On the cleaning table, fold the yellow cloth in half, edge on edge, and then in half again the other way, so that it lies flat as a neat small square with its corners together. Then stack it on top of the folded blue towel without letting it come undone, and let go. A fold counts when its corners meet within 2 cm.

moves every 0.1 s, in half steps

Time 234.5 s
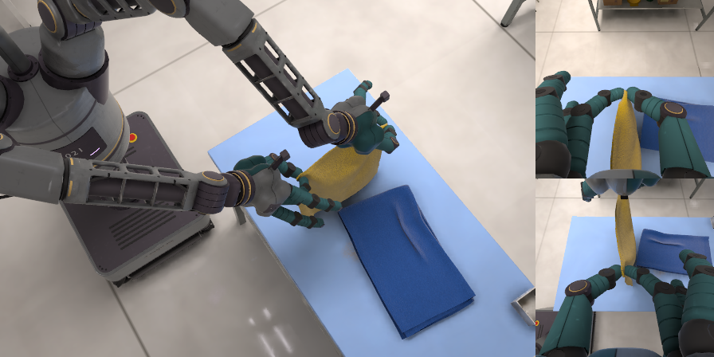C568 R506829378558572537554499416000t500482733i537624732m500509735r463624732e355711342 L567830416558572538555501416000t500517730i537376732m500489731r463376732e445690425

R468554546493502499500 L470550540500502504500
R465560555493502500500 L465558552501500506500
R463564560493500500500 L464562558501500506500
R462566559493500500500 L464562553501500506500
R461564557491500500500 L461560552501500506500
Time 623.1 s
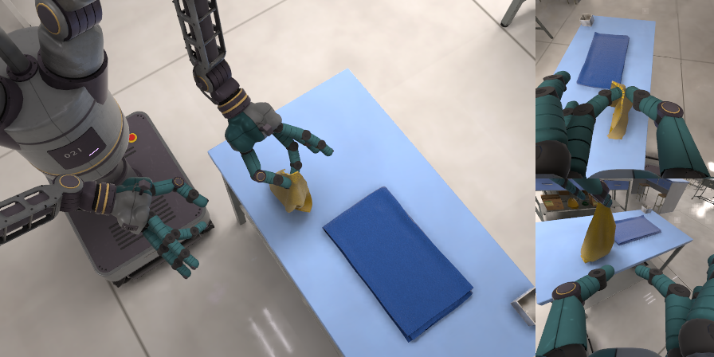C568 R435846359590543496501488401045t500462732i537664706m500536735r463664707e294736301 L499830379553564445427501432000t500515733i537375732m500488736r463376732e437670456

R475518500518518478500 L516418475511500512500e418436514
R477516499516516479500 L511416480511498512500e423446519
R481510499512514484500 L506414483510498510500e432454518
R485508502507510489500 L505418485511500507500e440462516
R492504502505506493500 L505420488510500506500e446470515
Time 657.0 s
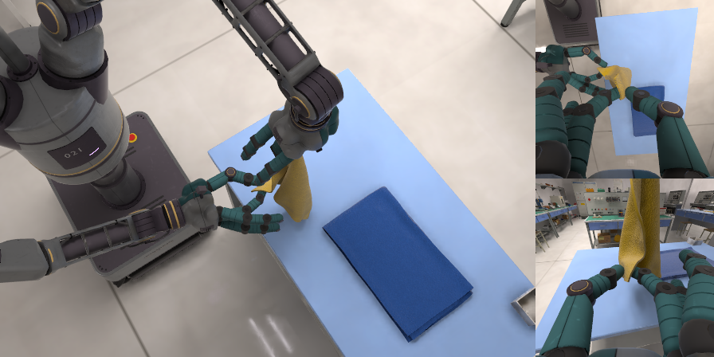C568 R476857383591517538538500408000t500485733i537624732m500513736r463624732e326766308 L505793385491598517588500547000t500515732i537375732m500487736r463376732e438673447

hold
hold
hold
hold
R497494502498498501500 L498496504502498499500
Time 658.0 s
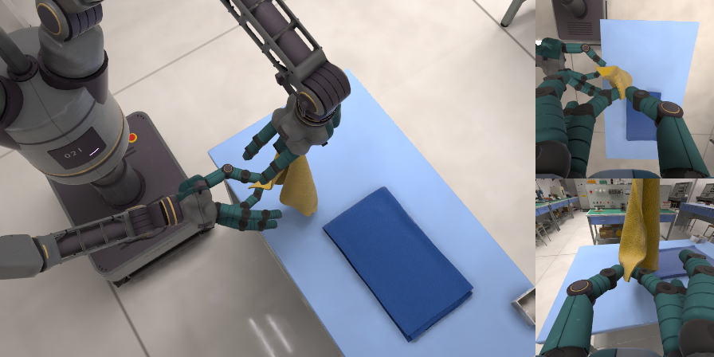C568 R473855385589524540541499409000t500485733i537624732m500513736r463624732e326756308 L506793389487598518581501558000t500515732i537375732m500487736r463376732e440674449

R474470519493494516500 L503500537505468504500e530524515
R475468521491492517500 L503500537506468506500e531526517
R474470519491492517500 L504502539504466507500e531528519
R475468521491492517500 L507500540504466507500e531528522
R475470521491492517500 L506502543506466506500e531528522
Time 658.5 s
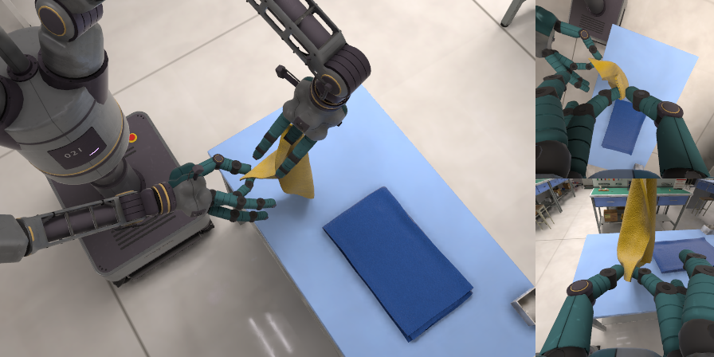C568 R467848390582540542546499411000t500485733i537624732m500513736r463624732e328733313 L507794399477596516560501580000t500515732i537375732m500487736r463376732e446679456

R476468523491492517500 L505502541506466506500e530528524
R476468523490492519500 L503504542505468509500e531532526
R477468525490492519500 L502508547504468511500e533536530
R480466525489494518500 L503514549502468512500e535538533
R480468525488496519500 L503518549501470513500e535540537
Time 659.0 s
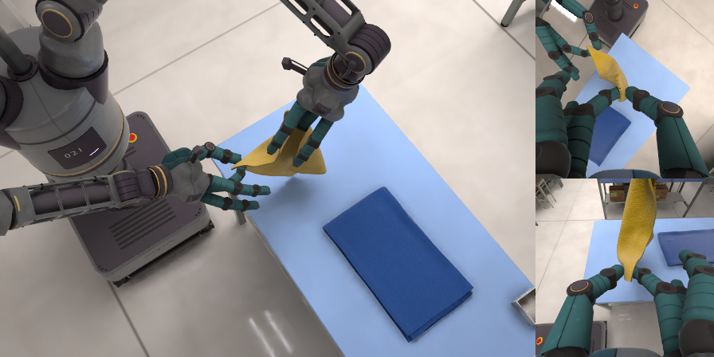C568 R461841395571556542550500414000t500485733i537624732m500513736r463624732e330711322 L509797411465593511532501595000t500515732i537375732m500487736r463376732e452685465

R481468527489496520500 L500522553502470515500e538546543
R482468529487496521500 L499526556500470516500e539552552
R481468527487498521500 L499526556500470516500e538558559
R480466530487498521500 L499524556500468516500e536560560
R480466530486498520500 L499524554500468516500e533558557
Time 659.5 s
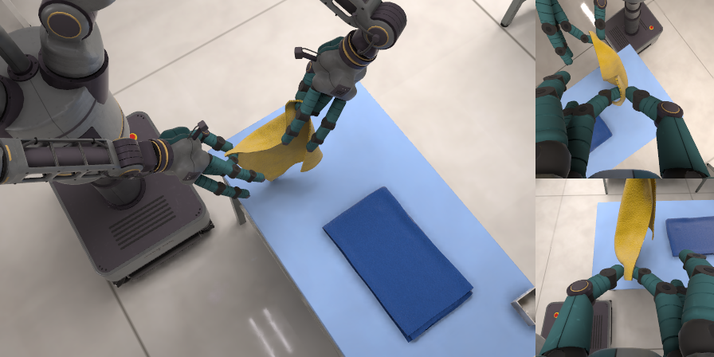C568 R456835401560571537552500414000t500485733i537624732m500513736r463624732e332690339 L509803423452588501506502600000t500514732i537375732m500487736r463376732e460695480

R483466526486498520500 L498524554500470516500e529556555
R484468528487498521500 L499526556500470516500e526560561
R484470528487496521500 L497526555498470517500e523566568
R481474531488498519500 L494526559498472517500e518568572
R481474536489498518500 L491526561498474517500e514572577
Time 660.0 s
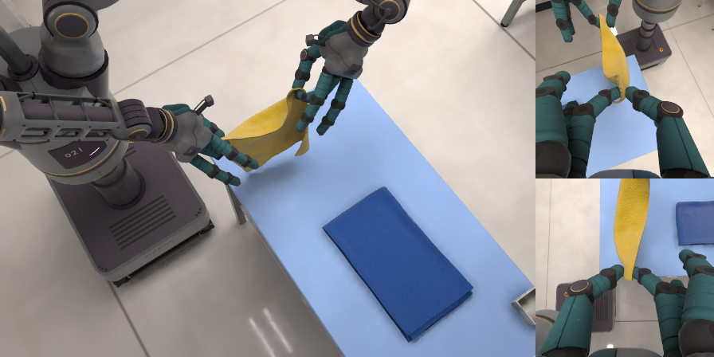C568 R451827409544586527553500415000t500485733i537624732m500513736r463624732e334678353 L509812439440579484475501597000t500514732i537375732m500487736r463376732e464708499

R478478542489498518500 L486526564496476516500e509572580
R479484544488498516500 L481530564494478517500e503574581
R478486547491500512500 L477528564491482517500e500578581
R478488547491500512500 L477526564491484517500e496574574
R476492546491498512500 L477526564491484517500e491576569
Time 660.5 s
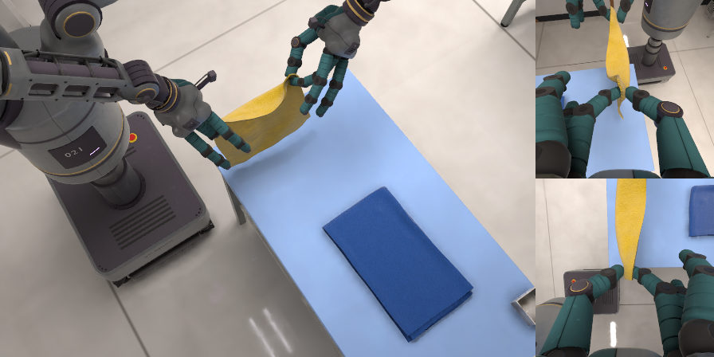C568 R445824421531593520553500415000t500485733i537624732m500513736r463624732e338671367 L505820456434568468457501590000t500514732i537375732m500487736r463376732e462724522

R480490546493498511500 L477526561493484516500e491570561
R482492540494500510500 L478524554495486515500
R486492531496500509500 L483516542495488512500
R486496520497498506500 L488510528498492508500
R491496512498498504500 L491506517499496505500
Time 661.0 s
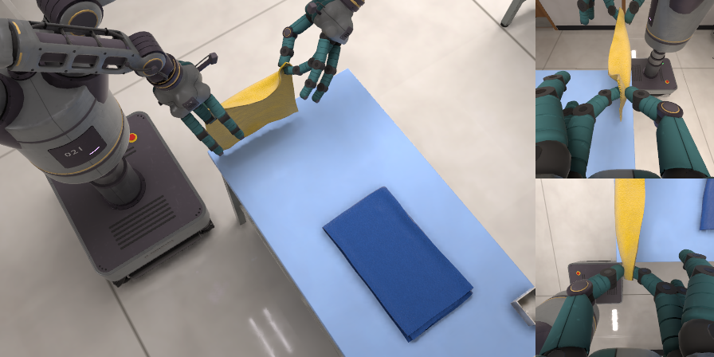C568 R441822430523596515553500415000t500485733i537624732m500513736r463624732e342669376 L501825468432559456446500584000t500514732i537375732m500486736r463376732e458734534

hold
R497496502
hold
hold
L497496502
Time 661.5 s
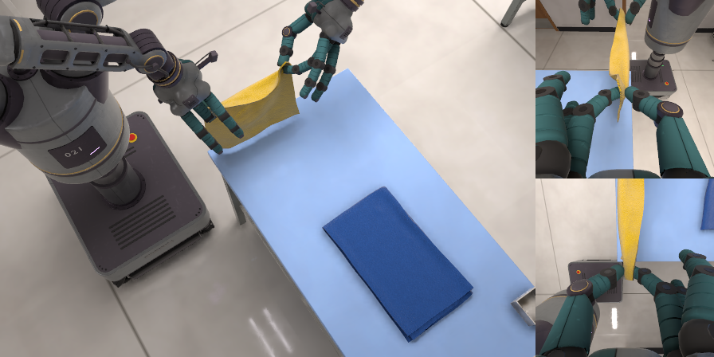C568 R440822431522597514554500416000t500485733i537624732m500513736r463624732e342669376 L501826469431558456445500584000t500514732i537375732m500486736r463376732e458735534

hold
hold
hold
hold
hold
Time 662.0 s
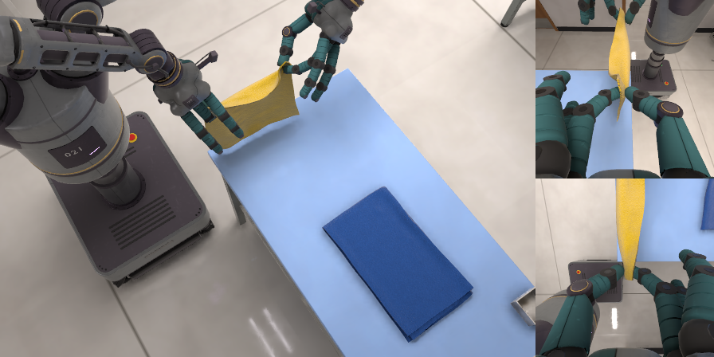C568 R440822431522597514554500416000t500485733i537624732m500513736r463624732e342669376 L501826469431558456446500584000t500514732i537375732m500486736r463376732e459735534

hold
hold
hold
hold
hold
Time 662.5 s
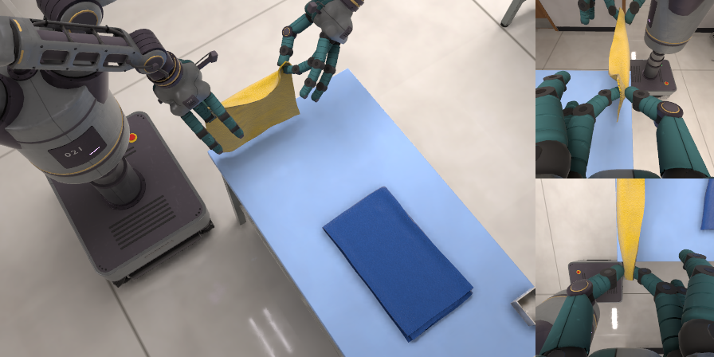C568 R440822431522597514554500416000t500485733i537624732m500513736r463624732e342669376 L501826469431558456446500584000t500514732i537375732m500486736r463376732e459735534

hold
hold
hold
hold
hold
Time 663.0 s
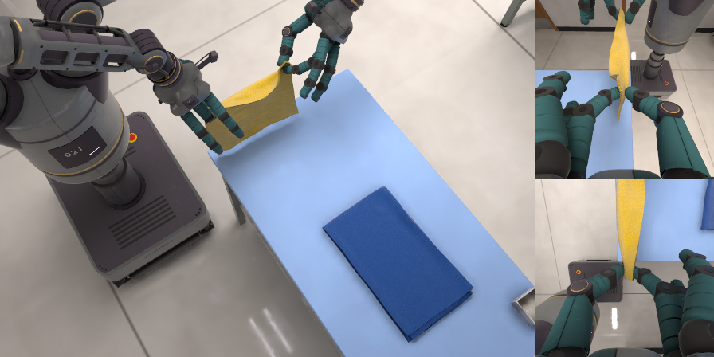C568 R440822431522597514554500416000t500485733i537624732m500513736r463624732e342669376 L501826469431558456446500584000t500514732i537375732m500486736r463376732e459735534

hold
hold
hold
hold
hold
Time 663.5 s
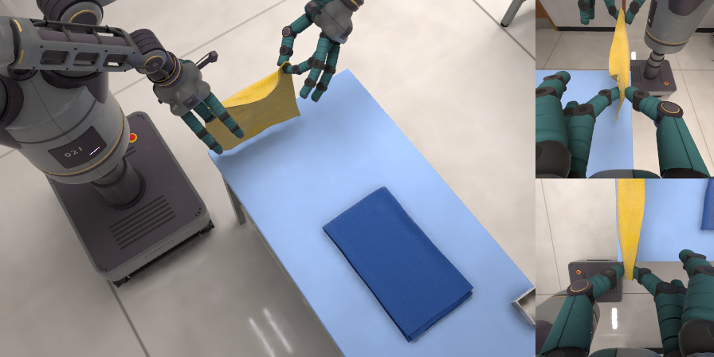C568 R440822431522597514554500416000t500485733i537624732m500513736r463624732e342669376 L501826469431558456446500584000t500514732i537375732m500486736r463376732e459735534

hold
hold
hold
hold
hold
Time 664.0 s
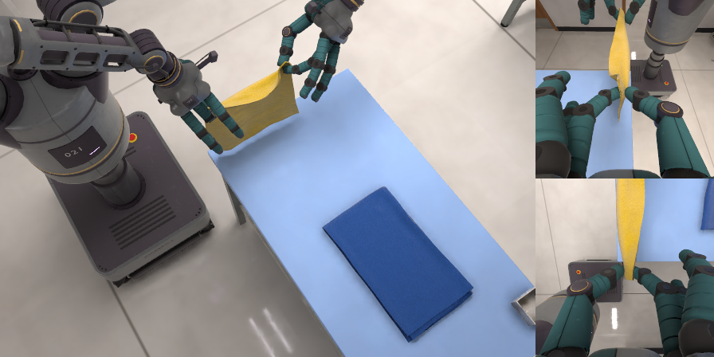C568 R440822431522597514554500416000t500485733i537624732m500513736r463624732e342669376 L501826469431558456446500584000t500514732i537375732m500487736r463376732e459735534

hold
hold
hold
hold
hold
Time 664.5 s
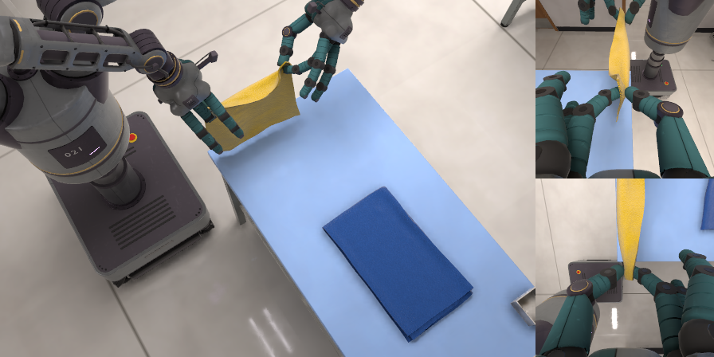C568 R440822431522597514554500416000t500485733i537624732m500513736r463624732e342669376 L501826469431558456446500584000t500514732i537375732m500487736r463376732e459735534

hold
hold
hold
hold
hold
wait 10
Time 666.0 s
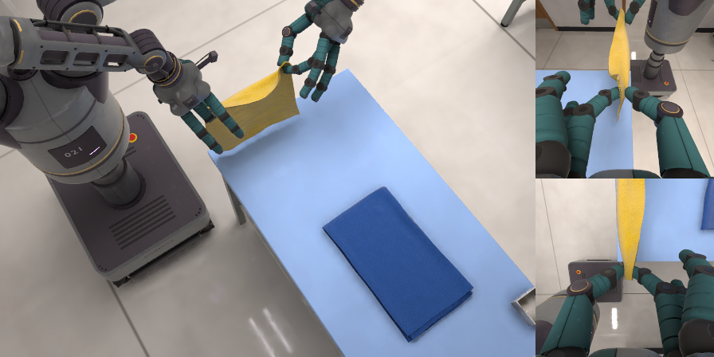C568 R440822431522597514554500416000t500485733i537624732m500513736r463624732e342669376 L501826469431558456446500584000t500514732i537375732m500487736r463376732e459735534

hold
hold
hold
hold
hold
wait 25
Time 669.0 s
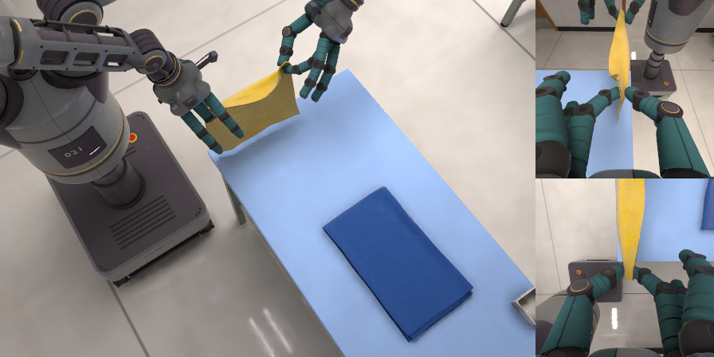C568 R440822431522597514554500416000t500485733i537624732m500513736r463624732e342669376 L501826469431558456446500584000t500514732i537375732m500487736r463376732e459735534

hold
hold
hold
hold
hold
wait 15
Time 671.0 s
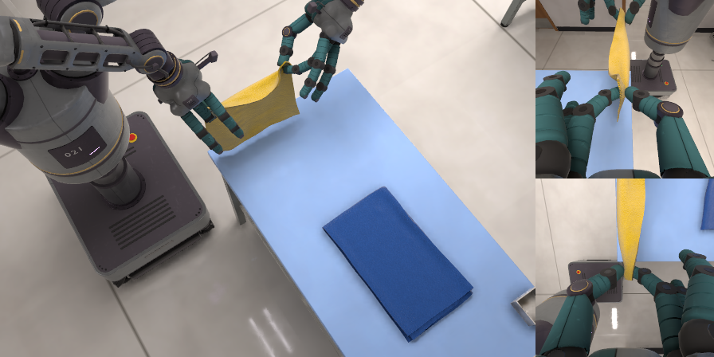C568 R440822431522597514554500416000t500485733i537624732m500513736r463624732e342669376 L501826469431558456446500584000t500514732i537375732m500487736r463376732e459735534

hold
hold
hold
hold
hold
hold
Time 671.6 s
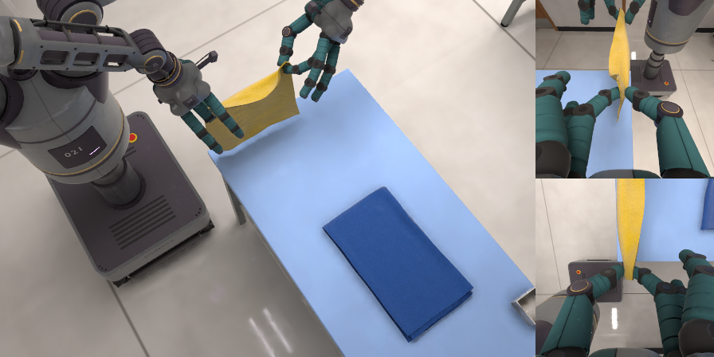C568 R440822431522597514554500416000t500485733i537624732m500513736r463624732e342669376 L501826469431558456446500584000t500514732i537375732m500487736r463376732e459735534

hold
hold
hold
hold
hold
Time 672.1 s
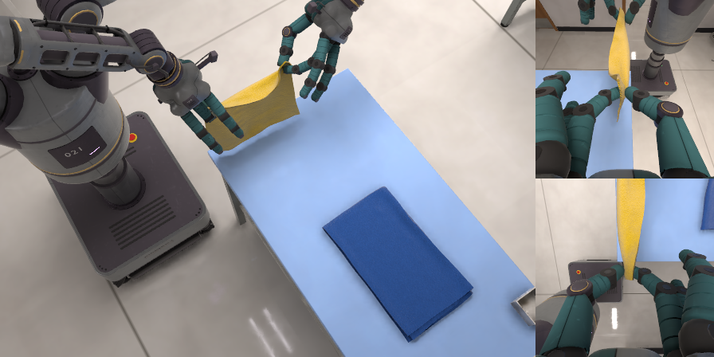C568 R440822431522597514554500416000t500485733i537624732m500513736r463624732e342669376 L501826469431558456446500584000t500514732i537375732m500487736r463376732e459735534

hold
hold
hold
hold
hold
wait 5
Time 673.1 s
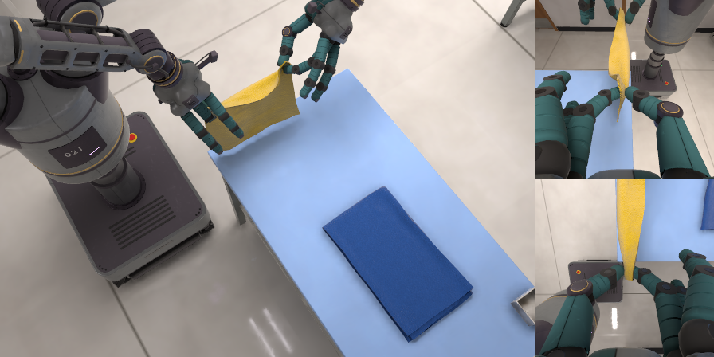C568 R440822431522597514554500416000t500485733i537624732m500513736r463624732e342669376 L501826469431558456446500584000t500514732i537375732m500487736r463376732e459735534

hold
hold
hold
hold
hold
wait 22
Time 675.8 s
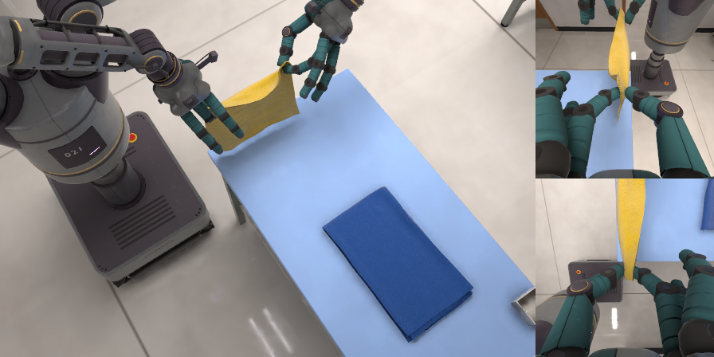C568 R440822431522597514554500416000t500485733i537624732m500513736r463624732e342669376 L501826469431558456446500584000t500514732i537375732m500487736r463376732e459735534

hold
hold
hold
hold
hold
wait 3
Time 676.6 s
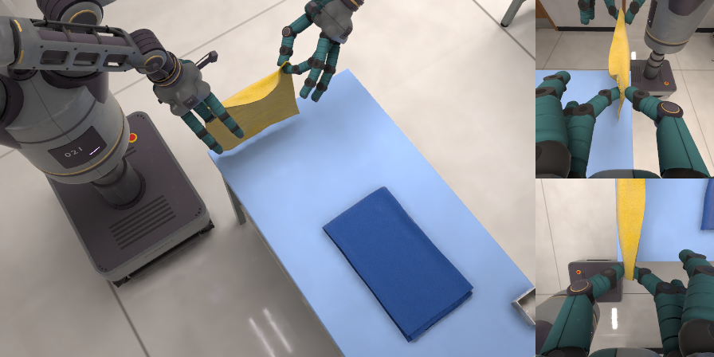C568 R440822431522597514554500416000t500485733i537624732m500513736r463624732e342669376 L501826469431558456446500584000t500514732i537375732m500487736r463376732e459735534

hold
hold
hold
hold
hold
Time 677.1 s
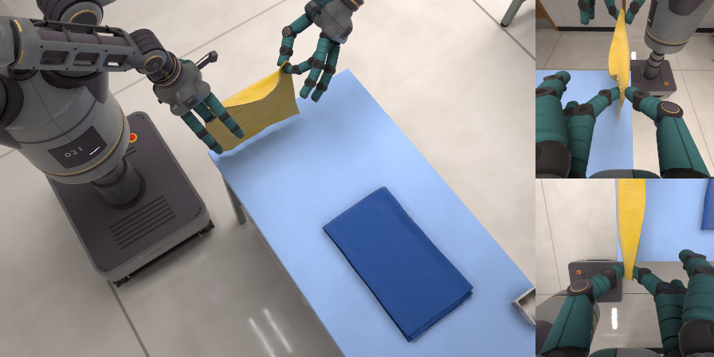C568 R440822431522597514554500416000t500485733i537624732m500513736r463624732e342669376 L501826469431558456446500584000t500514732i537375732m500487736r463376732e459735534

hold
hold
hold
hold
hold
hold
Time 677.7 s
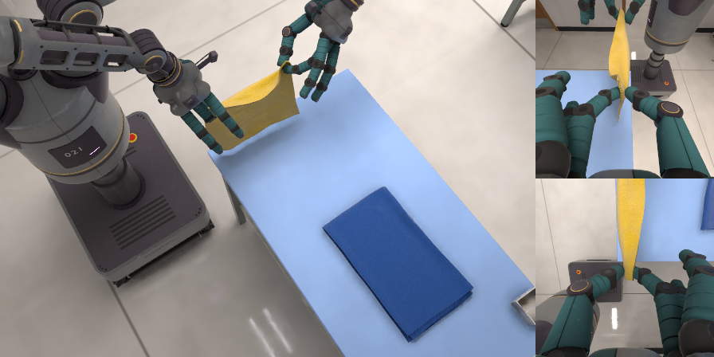C568 R440822431522597514554500416000t500485733i537624732m500513736r463624732e342669376 L501826469431558456446500584000t500514732i537375732m500487736r463376732e459735534

hold
hold
hold
hold
hold
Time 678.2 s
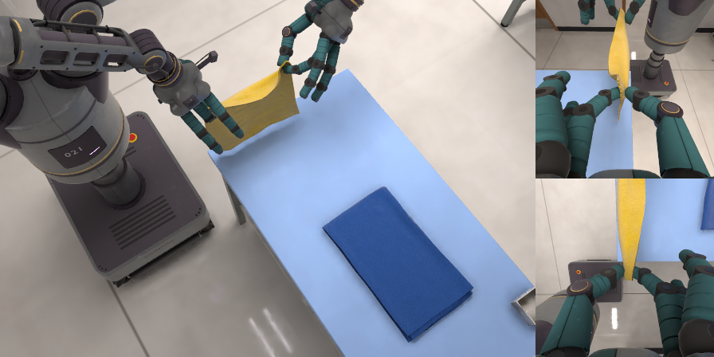C568 R440822431522597514554500416000t500485733i537624732m500513736r463624732e342669376 L501826469431558456446500584000t500514732i537375732m500487736r463376732e459735534

hold
hold
hold
hold
hold
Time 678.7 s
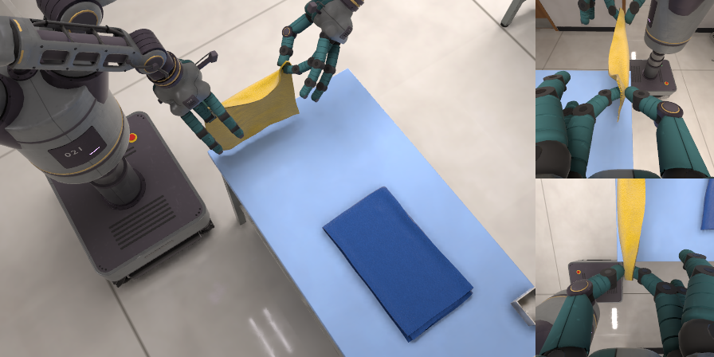C568 R440822431522597514554500416000t500485733i537624732m500513736r463624732e342669376 L501826469431558456446500584000t500514732i537375732m500487736r463376732e459735534

hold
hold
hold
hold
hold
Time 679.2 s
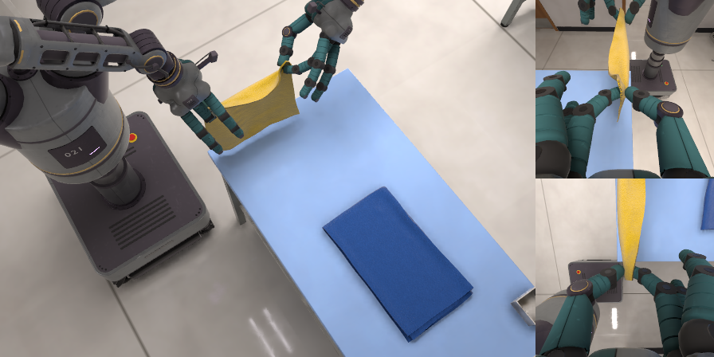C568 R440822431522597514554500416000t500485733i537624732m500513736r463624732e342669376 L501826469431558456446500584000t500514732i537375732m500487736r463376732e459735534

hold
hold
hold
hold
hold
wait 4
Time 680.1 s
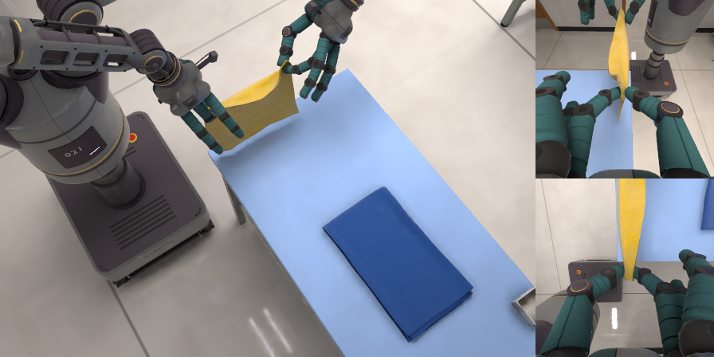C568 R440822431522597514554500416000t500485733i537624732m500513736r463624732e342669376 L501826469431558456446500584000t500514732i537375732m500487736r463376732e459735534

hold
hold
hold
hold
hold
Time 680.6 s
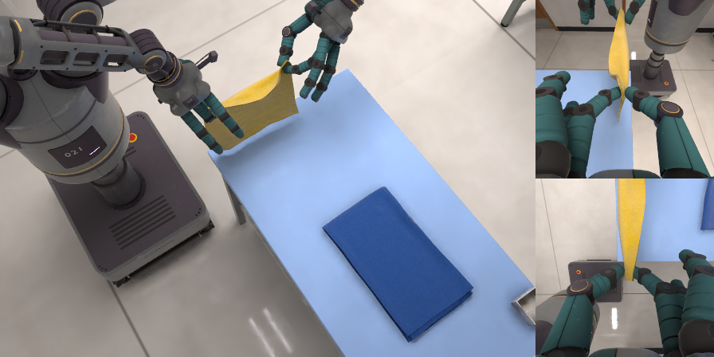C568 R440822431522597514554500416000t500485733i537624732m500513736r463624732e342669376 L501826469431558456446500584000t500514732i537375732m500487736r463376732e459735534

hold
hold
hold
hold
hold
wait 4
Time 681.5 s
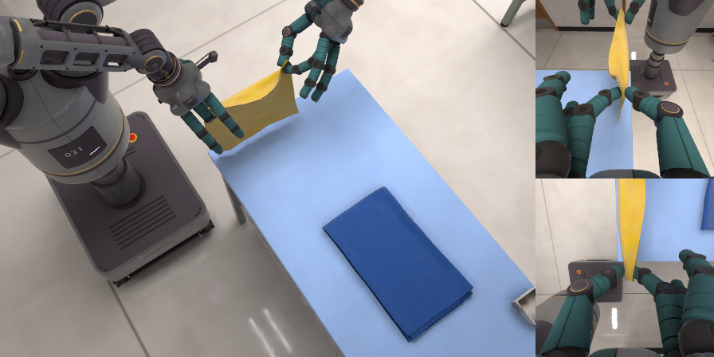C568 R440822431522597514554500416000t500485733i537624732m500513736r463624732e342669376 L501826469431558456446500584000t500514732i537375732m500487736r463376732e459735534

hold
hold
hold
hold
hold
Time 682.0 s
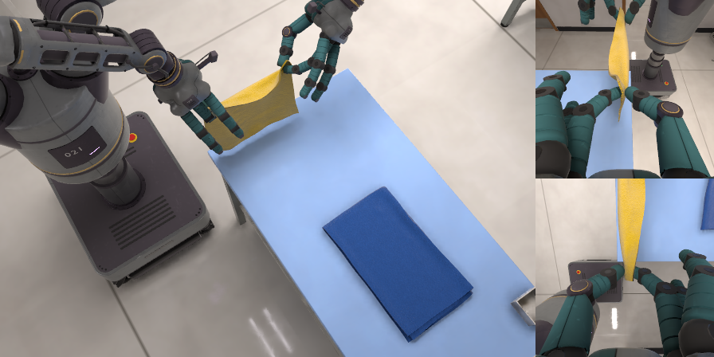C568 R440822431522597514554500416000t500485733i537624732m500513736r463624732e342669376 L501826469431558456446500584000t500514732i537375732m500487736r463376732e459735534

hold
hold
hold
hold
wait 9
Re507500512
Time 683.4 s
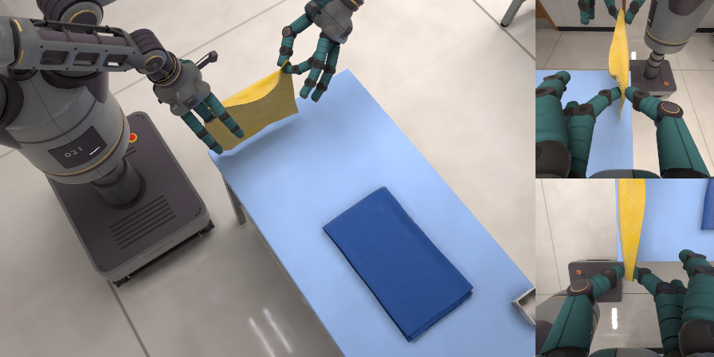C568 R440822431522597514554500416000t500485733i537624732m500513736r463624732e342669376 L501826469431558456446500584000t500514732i537375732m500487736r463376732e459735534

Re505490534
Re505484545
R497496502e505484550
Re505486553
Re505488553
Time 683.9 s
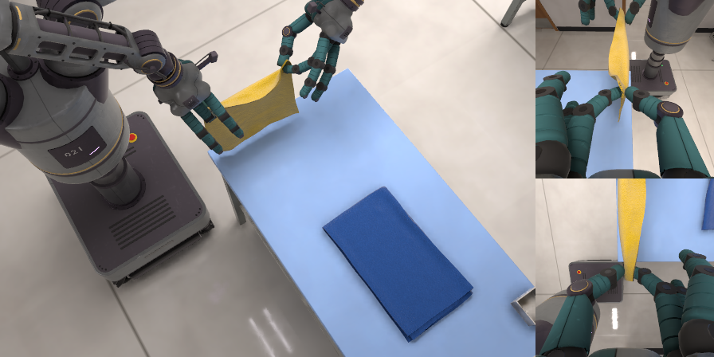C568 R440823431522596515554500416000t500485733i537624732m500513736r463624732e342665386 L501826469431558456446500584000t500514732i537375732m500487736r463376732e459735534

R497494502e505488553
Re506490552
Re506492552
Re506494552
R496496500e506494552
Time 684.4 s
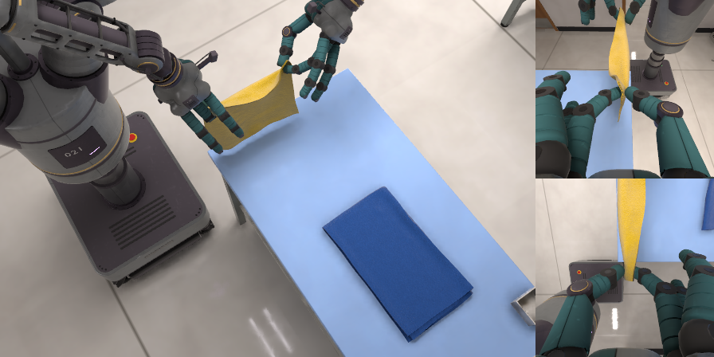C568 R441822431522596515554500416000t500485733i537624732m500513736r463624732e341661398 L500826469431558456446500584000t500515732i537375732m500487736r463376732e459735534

Re506496552
Re507498553
Re507500553
R497496502e509500552
R497498502e509502552
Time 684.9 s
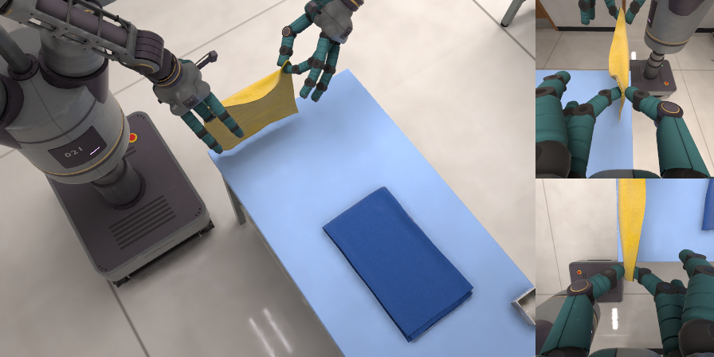C568 R441822431522596514554500416000t500485733i537624732m500513736r463624732e340659410 L500826469431558456446500584000t500515732i537375732m500487736r463376732e459735534

R497500499e511504535 L499498498
R499506494e514508513 L500504496
R503516485501500497500e520514491 L505514488
R506526478502500496500e526520476 L510524481
R511536471503500494500e530524460 L515532473
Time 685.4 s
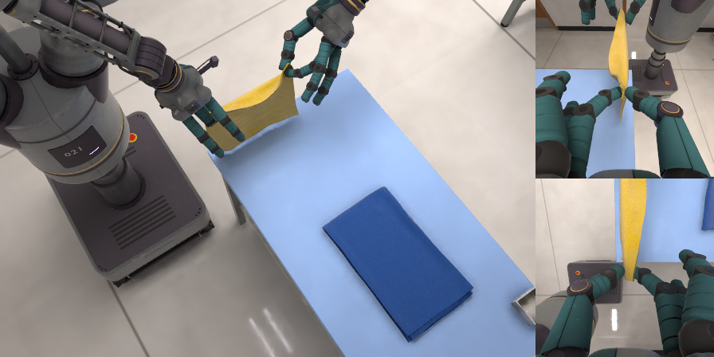C568 R441825429523596514554500416000t500485733i537624732m500513736r463624732e343661411 L502829467431558456446500584000t500515732i537375732m500487736r463376732e461739532

R515542466505500493500e535530448 L517538469
R515546462505500493500e536534442 L519542469499500498500e524566477
R518544460504500491500e534536439 L520542466e520574479
R518544460503500489500e534538439 L520542463498500497500
R521544456501502490500 L523542459497500495500
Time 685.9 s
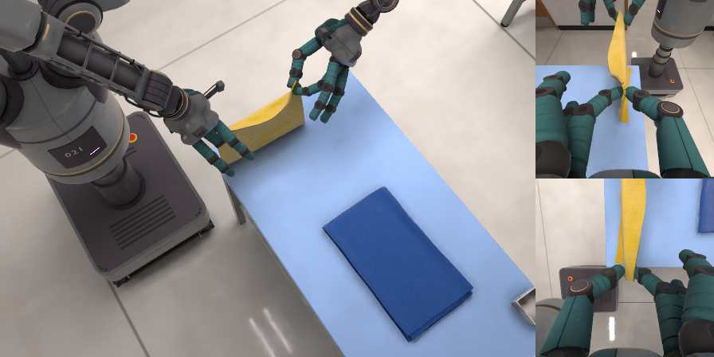C568 R448839418529594518555499416000t500485733i537624732m500513736r463624732e351669396 L508842458431557455446500584000t500515732i537375732m500487736r463376732e467753526

R522546453499502489500 L525544458496498493500
R524544454499500489500 L525546456494498494500
R524544454499500489500 L525544456494500494500
R527544450499502489500 L525542456494500494500
R528540452496502489500 L526540453493498492500
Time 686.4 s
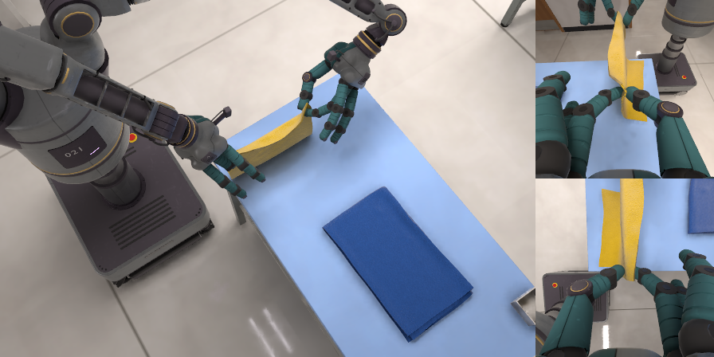C568 R454851407536592516554494416000t500485733i537624732m500513736r463624732e359680383 L515853447432556453446506584000t500515732i537375732m500487736r463376732e472767513

R528536452493500488500 L528538452492498491500e512566452
R529532449490500487500 L530534451491498489500e511566447
R529530446489500488500 L530530448489498488500e512556440
R528524452484502488500 L527524450486498487500
R525522458481502488500 L522522458483500487500
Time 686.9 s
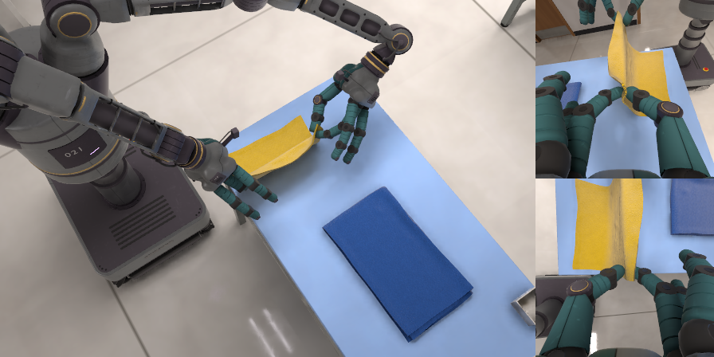C568 R464862391545589508554481418000t500485733i537624732m500514736r463624732e365689378 L525864432437556446447519583000t500515732i537375732m500487736r463376732e475781500

R513514479478502485500 L514514476479500484500
R502510496474502483500 L504508491477498481500e488530535
R490504515471502482500 L493502511475496480500e476528576
R482500529468502481500 L486498524470496480500e469524587
R478500533468502479500 L482496529468496479500e465524587
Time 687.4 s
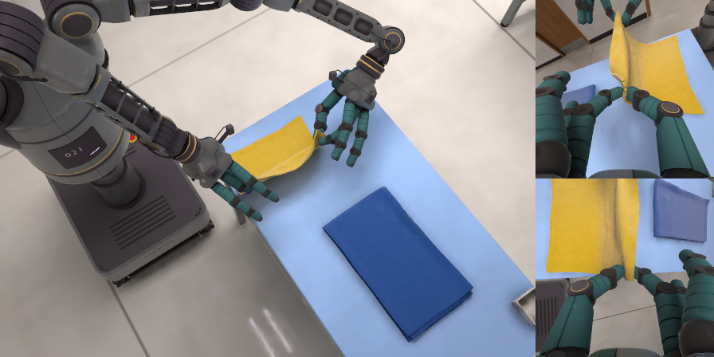C568 R465865390556582492550459423000t500486733i537624732m500514736r463624732e372690396 L527868429443553437452541577000t500514732i537375732m500487736r463376732e470787510

R476502534468502479500 L480494530468498479500e459536577
R476506534469502481500 L478498531469498481500e456552564
R475512537469502481500 L478504531471498482500e456556553
R472520544469502481500 L478512533472498484500
R469528547468502481500 L475518537472498484500
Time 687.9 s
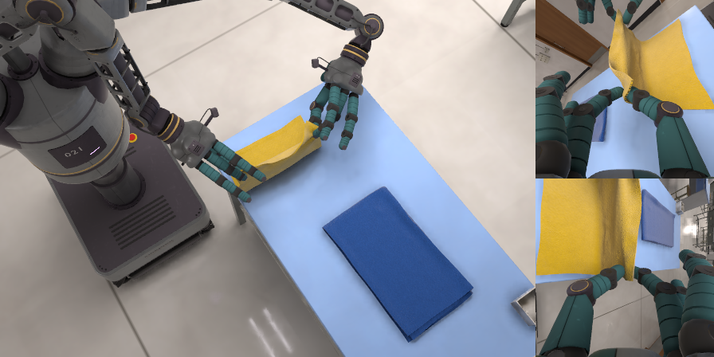C568 R459868399571564470538430440000t500486732i537624732m500514736r463624732e380701431 L522870437453542422463570560000t500514732i537375732m500487736r463376732e458797529

R468530546470502485500 L473522538473498485500
R471526542475502484500 L475520533477500488500
R478520531481502488500 L481514523483500491500
R485514518489502493500e506548538 L489508513490500494500
R492504509494500497500e506522506 L492502507
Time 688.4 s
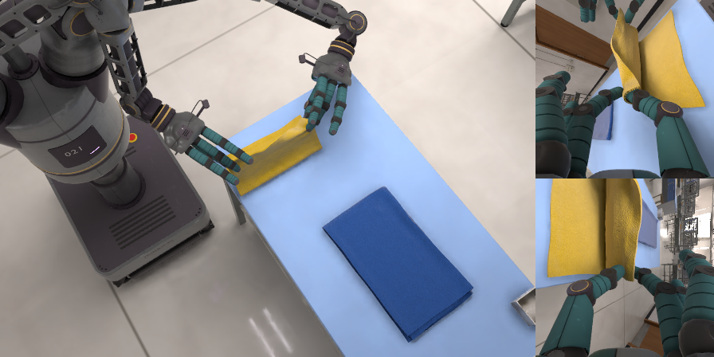C568 R454874407577548458529416455000t500486732i537624732m500514736r463624732e383720456 L517875444458531415471584545000t500514732i537375732m500487736r463376732e450807536

Re503508498
hold
hold
hold
L497494499
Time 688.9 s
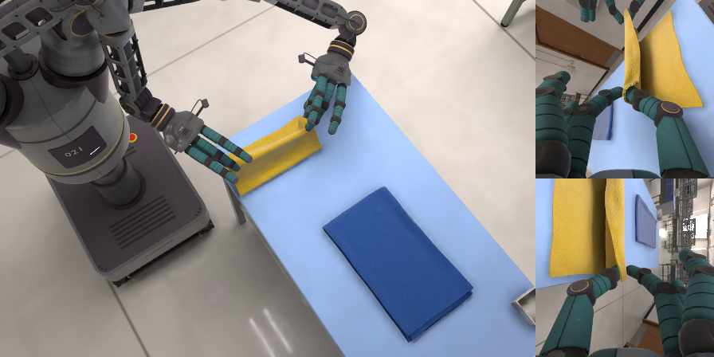C568 R453874408577548458529415456000t500486732i537624732m500514736r463624732e383721456 L517875445458531415471584545000t500514732i537375732m500487736r463376732e450808536

hold
hold
hold
hold
hold
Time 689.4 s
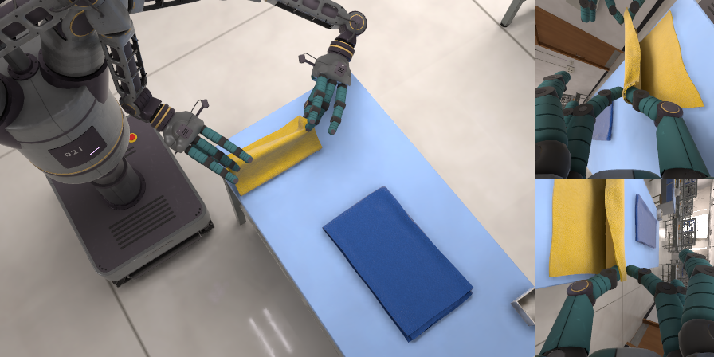C568 R453874408577548458529415456000t500486732i537624732m500514736r463624732e384721456 L517875445458532415471584546000t500514732i537375732m500487736r463376732e450807536

hold
hold
hold
hold
hold
